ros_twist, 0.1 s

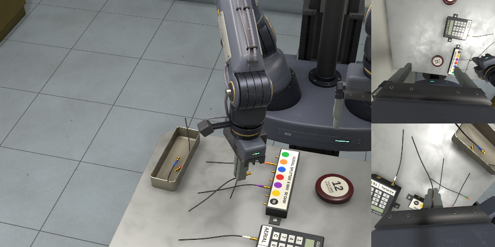R 460 -163 74, 4 -6 -100, -85 -53 0, 3. L 485 79 272, 0 0 -100, 0 -100 0, 110. Camera 1387 -39 1038, -73 -19 -66, -22 98 -4

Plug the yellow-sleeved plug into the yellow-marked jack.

right_twist: {linear: {x: -0.013, y: 0.043, z: -0.044}, angular: {x: -0.17, y: -0.02, z: -1.64}}
right_gripper: {position: 0.000}
left_twist: {linear: {x: 0.000, y: 0.000, z: 0.000}, angular: {x: 0.00, y: 0.00, z: 0.00}}
left_gripper: {position: 0.110}
